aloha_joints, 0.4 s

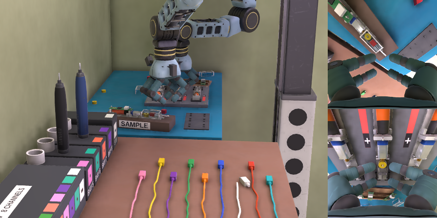R joints -9 11 -42 108 -5 -100 43, 273 -95 17, 0 -16 -99, 100 0 0, 23, tips 19 -20 109, 19 20 109, -19 19 109, -19 -19 109. L joints 70 74 -117 126 -125 58 -76, 291 278 74, 0 0 -100, -77 -64 0, 22, tips 19 19 109, 19 -19 109, -19 -19 109, -19 19 109. Torso joints 875. Base. Camera 160 1763 526, 9 -95 -30, -100 -9 0
[1.225, 1.285, -2.043, 2.193, -2.190, 1.018, -1.335, 0.20, 0.019, 0.019, 0.109, 0.019, -0.019, 0.109, -0.019, -0.019, 0.109, -0.019, 0.019, 0.109, -0.153, 0.191, -0.736, 1.876, -0.081, -1.743, 0.747, 0.21, 0.019, -0.020, 0.109, 0.019, 0.020, 0.109, -0.019, 0.019, 0.109, -0.019, -0.019, 0.109, 0.875, 0.000, 0.000, 0.000]

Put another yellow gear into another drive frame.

[1.203, 1.218, -1.998, 2.173, -2.177, 1.055, -1.072, 0.21, 0.019, 0.020, 0.109, 0.019, -0.019, 0.109, -0.019, -0.020, 0.109, -0.019, 0.019, 0.109, -0.222, 0.213, -0.602, 2.030, -0.043, -1.828, 0.828, 0.21, 0.019, -0.020, 0.109, 0.019, 0.020, 0.109, -0.019, 0.019, 0.109, -0.019, -0.019, 0.109, 0.876, 0.000, 0.000, 0.000]
